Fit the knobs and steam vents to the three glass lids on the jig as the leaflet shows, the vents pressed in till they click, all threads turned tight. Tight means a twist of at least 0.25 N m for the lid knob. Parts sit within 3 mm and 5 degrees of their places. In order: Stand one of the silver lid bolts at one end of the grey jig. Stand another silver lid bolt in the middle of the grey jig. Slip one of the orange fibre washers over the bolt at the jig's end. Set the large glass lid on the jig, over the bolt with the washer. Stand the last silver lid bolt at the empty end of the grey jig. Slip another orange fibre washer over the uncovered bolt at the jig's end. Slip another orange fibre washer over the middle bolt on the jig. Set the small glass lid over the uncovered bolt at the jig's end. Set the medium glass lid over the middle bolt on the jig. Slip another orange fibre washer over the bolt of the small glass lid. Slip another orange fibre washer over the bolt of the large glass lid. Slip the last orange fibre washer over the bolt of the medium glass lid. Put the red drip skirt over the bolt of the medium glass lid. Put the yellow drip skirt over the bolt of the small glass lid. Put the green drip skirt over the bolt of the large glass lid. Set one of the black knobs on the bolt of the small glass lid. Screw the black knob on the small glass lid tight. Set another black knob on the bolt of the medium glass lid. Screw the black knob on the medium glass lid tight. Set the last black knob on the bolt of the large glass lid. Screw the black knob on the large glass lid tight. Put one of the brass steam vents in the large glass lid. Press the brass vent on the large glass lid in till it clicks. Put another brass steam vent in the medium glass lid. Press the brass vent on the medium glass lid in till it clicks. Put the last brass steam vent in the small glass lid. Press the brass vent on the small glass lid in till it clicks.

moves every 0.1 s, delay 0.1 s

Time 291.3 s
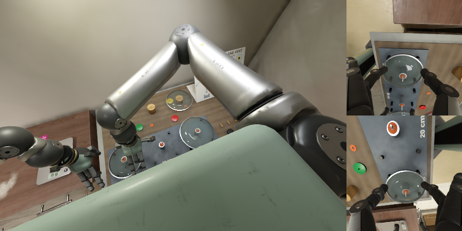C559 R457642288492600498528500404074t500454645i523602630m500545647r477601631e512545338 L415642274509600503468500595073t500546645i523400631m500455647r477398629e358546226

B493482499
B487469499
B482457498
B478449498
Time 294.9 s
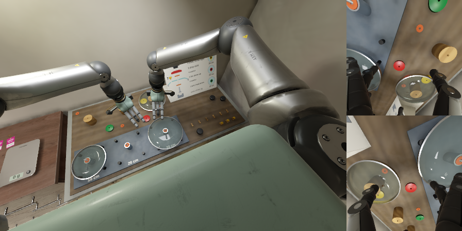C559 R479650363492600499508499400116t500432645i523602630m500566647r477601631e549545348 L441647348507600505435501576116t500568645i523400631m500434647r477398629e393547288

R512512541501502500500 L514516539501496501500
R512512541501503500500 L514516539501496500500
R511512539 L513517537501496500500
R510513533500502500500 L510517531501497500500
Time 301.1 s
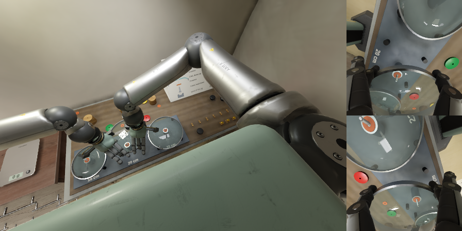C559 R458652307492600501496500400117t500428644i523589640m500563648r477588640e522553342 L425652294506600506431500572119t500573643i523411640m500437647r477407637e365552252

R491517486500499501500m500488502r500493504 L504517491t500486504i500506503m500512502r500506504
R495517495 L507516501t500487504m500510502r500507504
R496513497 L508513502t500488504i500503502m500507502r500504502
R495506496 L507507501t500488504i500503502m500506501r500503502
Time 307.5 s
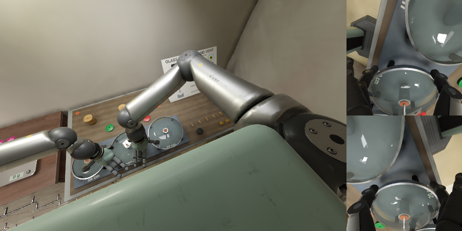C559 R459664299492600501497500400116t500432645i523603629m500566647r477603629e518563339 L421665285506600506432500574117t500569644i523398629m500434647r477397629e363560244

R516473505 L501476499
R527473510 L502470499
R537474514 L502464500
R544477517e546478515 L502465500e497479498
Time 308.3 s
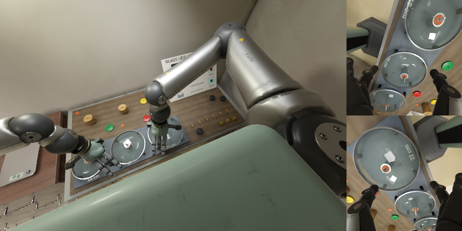C559 R488644310491600501497500400116t500432645i523603629m500566647r477603629e546548349 L421642285506600506433500574116t500568645i523398629m500434647r477397629e361548241

R550496520
R549497519
R549498519
R544499517e555494482
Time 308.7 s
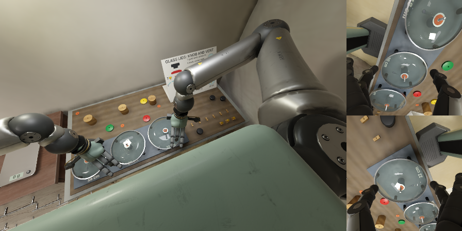C559 R509642319491600500497500400116t500432645i523603629m500566647r477603629e575546346 L421642285506600506433500574116t500568645i523398629m500434647r477397629e361548241

R535500513e542495483
R521500508
R509501503
hold
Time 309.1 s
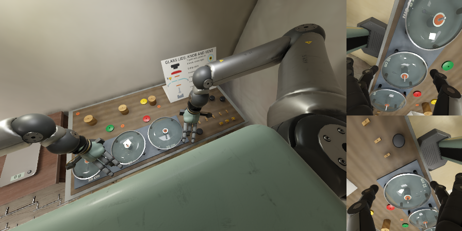C559 R522643324491600500497500400116t500432645i523603629m500566647r477603629e594546339 L421643285506600506433500574116t500568645i523398629m500434647r477397629e360548241

hold
hold
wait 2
L501501500
hold
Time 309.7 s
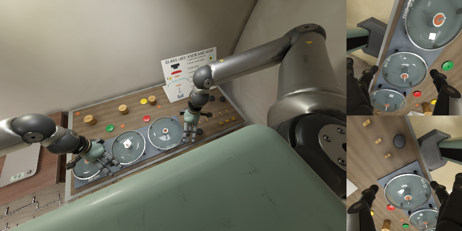C559 R522643324492600500497500400116t500432645i523603629m500566647r477603629e594546339 L421643285506600506433500574116t500568645i523398629m500434647r477397629e361548241

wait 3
Lt500502500m500498500
Lt500504500m500495500
Lt500506500m500493500
Lt500503501m500494500
hold
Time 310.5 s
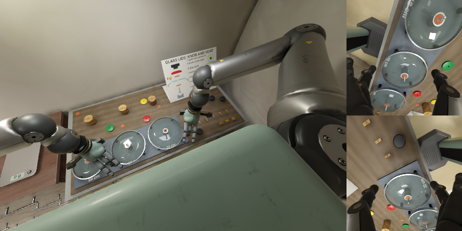C559 R522643324492600500497500400116t500432645i523603629m500566647r477603629e594546339 L421643285506600506433500574126t500572645i523398629m500428647r477397629e361548242

Lt500502500
Lt500503500
hold
L500501502500497500500t500498500m500503500
L500504511500490500500t500493500m500506500
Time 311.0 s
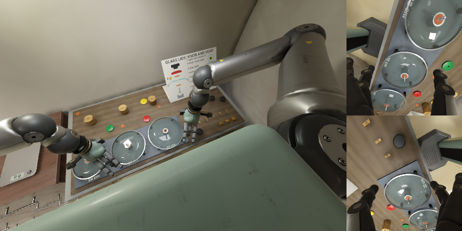C559 R522643324492600500497500400116t500432645i523603629m500566647r477603629e594546339 L421643285506600506432500573126t500576645i523398629m500426647r477397629e361548242

L499507521499482500500t500489500m500509500
L497510531499475501500t500490499m500510499
L496511537499469501500t500491499m500511499
L497512538499467501500t500492499m500511499
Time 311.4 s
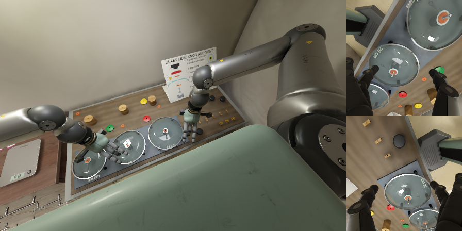C559 R522643324492600500497500400116t500432645i523603629m500566647r477603629e594546339 L420646296503600506413500549110t500565645i523398629m500437647r477397629e363550249

L497511535499467500500t500494500m500511500e513505527
L497511533499467500500t500494500m500511500e513505525
L497511532499467500500t500494500m500511500e515506526
L497512531499466500500t500493500m500512495
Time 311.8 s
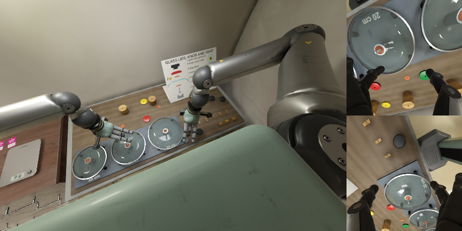C559 R522643324492600500497500400116t500432645i523603629m500566647r477603629e594545339 L419651312501600504400500501090t500558645i523398629m500450646r477397629e369552261

L497513532499468500500t500492500m500512491
L497518531499473500500t500491500m500512487
L497522531499477500500t500491498m500510488
L497525531500480500500t500491495m500510493
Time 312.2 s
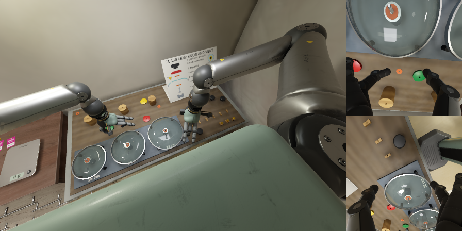C559 R522642324492600500497500400116t500432645i523603629m500566647r477603629e595545339 L418657326499600501410500457067t500550645i523398629m500466636r477397629e376557271

L497527529500483500500t500491492m500509497
L497527524500485500500t500491489m500502499
L498524519500488500500t500490487m500503499
L499518510501494500500t500490490m500503499
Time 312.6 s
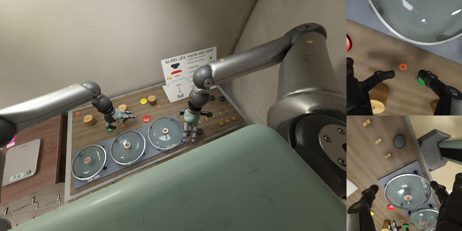C559 R522642324492600500497500400116t500432645i523603629m500566647r477603629e595545338 L417669338500600499423499436047t500538637i523398629m500474631r477397629e385564279

L499512502t500491494
Lt500493498
Lt500505504
Lt500496501
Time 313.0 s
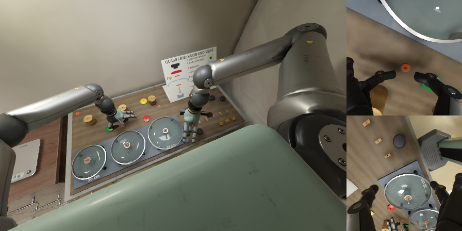C559 R522642324492600500497500400116t500432645i523603629m500566647r477603629e595545339 L417673340500600500425500433034t500528628i523398629m500476630r477397629e388568281

hold
L500501499
Lt500497499
hold
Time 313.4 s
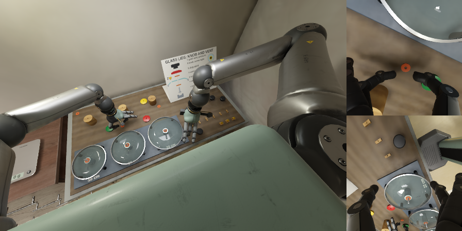C559 R522642324492600500497500400116t500432645i523603629m500566647r477603629e595545338 L417673340500600500425500433032t500526629i523398629m500477630r477397629e388568281

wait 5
L499504499
L499507499
L499511498e504501503
L499512498e504502502
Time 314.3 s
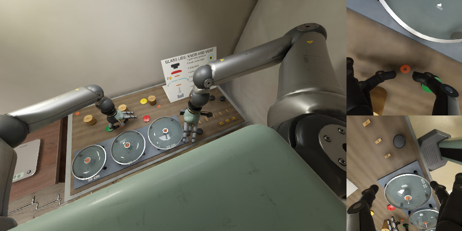C559 R522642324492600500497500400116t500432645i523603629m500566647r477603629e595545338 L416675340500600500425500434031t500525629i523398629m500477630r477397629e388569281

L500509499
L501506499
hold
hold
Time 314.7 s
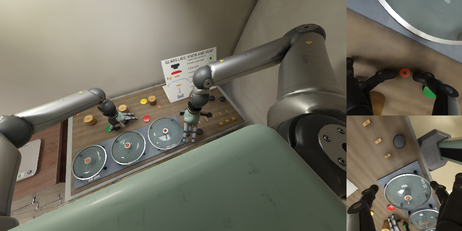C559 R522643324492600500497500400116t500432645i523603629m500566647r477603629e594546339 L416679339500600500425500433031t500525629i523398629m500477630r477397629e390570281

L500501499
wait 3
L500501499
L500502499
L500503499
L500503499
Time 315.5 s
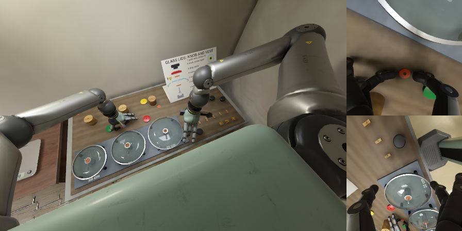C559 R522643324492600500497500400116t500432645i523603629m500566647r477603629e594546339 L416680339500600500425500433031t500525629i523398629m500477630r477397629e390571281

hold
hold
hold
Lt500497500m500504500
Lt500496500
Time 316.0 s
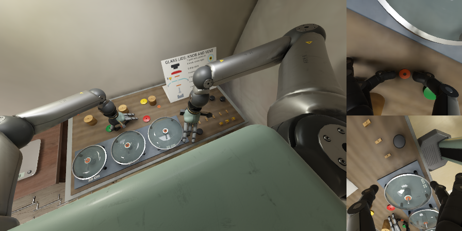C559 R522643324492600500497500400116t500432645i523603629m500566647r477603629e594546339 L416680339500600500425500433031t500525629i523398629m500477630r477397629e390571281

Lm500504500
Lt500496500m500504500
Lm500504500
Lt500497500m500504500
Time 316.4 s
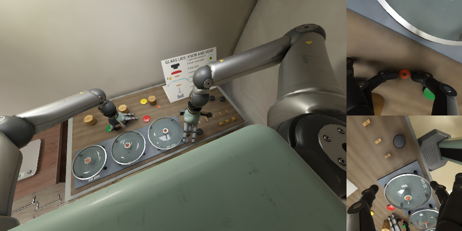C559 R522643324492600500497500400116t500432645i523603629m500566647r477603629e594546339 L416680339500600500425500433023t500522629i523398629m500481630r477397629e390571281

Lt500497500m500504500
Lt500497500m500504500
Lt500501500m500500501
Lt500499499i500500501m500503499r500501501
